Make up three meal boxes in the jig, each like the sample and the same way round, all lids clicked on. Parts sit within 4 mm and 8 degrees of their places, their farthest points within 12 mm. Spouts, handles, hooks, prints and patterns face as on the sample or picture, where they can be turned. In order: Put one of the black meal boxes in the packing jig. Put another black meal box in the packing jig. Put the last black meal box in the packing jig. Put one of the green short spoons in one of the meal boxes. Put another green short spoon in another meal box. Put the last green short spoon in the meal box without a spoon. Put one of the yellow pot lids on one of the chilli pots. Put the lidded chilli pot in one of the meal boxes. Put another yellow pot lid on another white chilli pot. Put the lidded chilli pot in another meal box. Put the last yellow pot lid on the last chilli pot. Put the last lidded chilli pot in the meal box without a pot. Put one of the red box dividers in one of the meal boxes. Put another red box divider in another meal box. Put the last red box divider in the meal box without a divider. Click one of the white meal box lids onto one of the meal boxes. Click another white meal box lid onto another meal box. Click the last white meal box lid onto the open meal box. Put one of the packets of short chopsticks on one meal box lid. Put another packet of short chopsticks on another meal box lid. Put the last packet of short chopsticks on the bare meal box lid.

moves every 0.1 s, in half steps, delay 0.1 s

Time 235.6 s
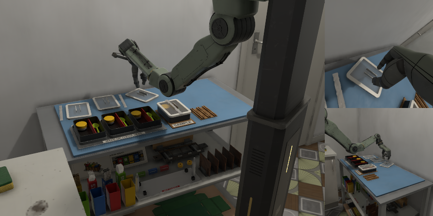C526 R467671671500600499560501580018t519530649i520582650m508552589r486548580e505631579

R505518507
hold
hold
hold
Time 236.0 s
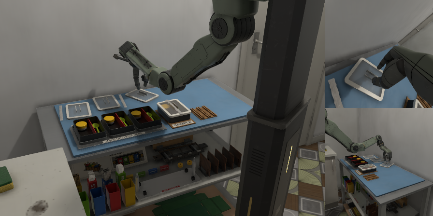C526 R468674672500600500562500578018t519530649i520582650m508552589r486548580e505630579

R500514500
R500528500
R500534500
R498532499
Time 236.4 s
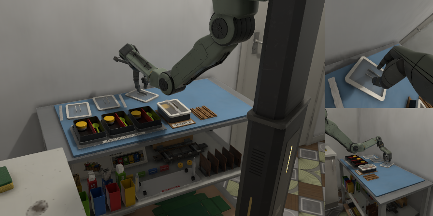C526 R468678672500600500562500578018t519530649i520582650m508552589r486548580e506631579

R498530499
R500524500
R500514500
hold
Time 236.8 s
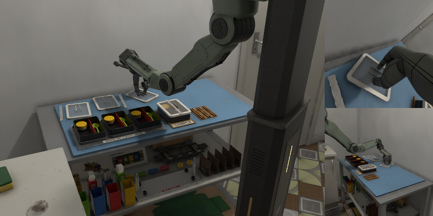C526 R468684672500600500562500578018t519530649i520582650m508552589r486548580e506631578

Rt500503499i500499500
Rt500506500i500496501
Ri500496500
Rt500504500i500495500
Rt500505500i501493500
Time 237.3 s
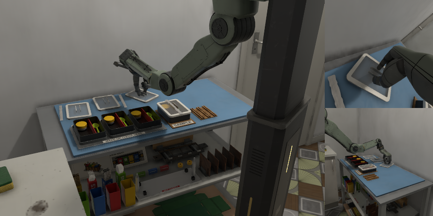C526 R468683672500600500562500578013t519534649i520580651m508552589r486548580e506631578

Rt500500499i501494500
Ri501492500
Ri501492499
Rt500499500i501494499
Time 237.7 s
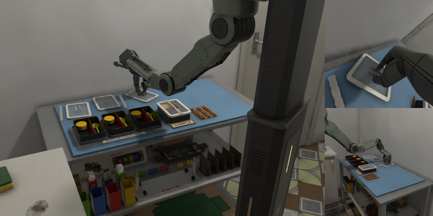C526 R468683672500600500562500578010t519535648i521576651m508552589r486548580e506631578

Rt500504500i501493498
R499504497t501510498i502489496m500500497r500500497
Rt501514497i502486496m500500496r500500496
Ri502487496
Ri502486496m500500496r500500497
